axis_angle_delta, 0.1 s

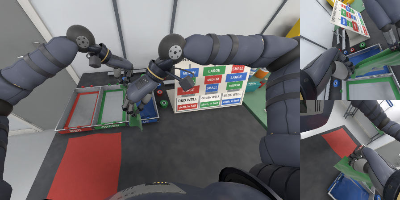R 346 -9 188, 0 0 -100, -27 96 0, 0, tips 17 63 118, 21 74 125, 4 79 124, -13 72 122, -28 75 109. L 509 44 187, 0 0 -100, -28 96 0, 0, tips 15 -33 123, 21 -41 122, 4 -44 124, -13 -47 122, -28 -49 109. Base. Head -8 50. Camera 126 -10 506, 64 -9 -77, -14 -99 0

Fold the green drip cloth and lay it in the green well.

right position: 1.9 0.4 0.0; rotation: 0.00 0.00 -1.00 2.5; thumb: 0.1 0.5 -0.2; index: -0.1 -1.2 -0.2; middle: 0.0 -0.1 0.0; ring: 0.0 0.0 0.0; little: 0.0 0.0 0.0
left position: 2.2 -0.4 0.0; rotation: -0.02 -0.16 -0.99 3.0; thumb: 0.2 -1.4 -0.5; index: -0.1 0.6 -0.3; middle: 0.1 0.3 -0.2; ring: 0.0 0.0 0.0; little: 0.0 0.0 0.0
base: 0.0 0.0 0.0
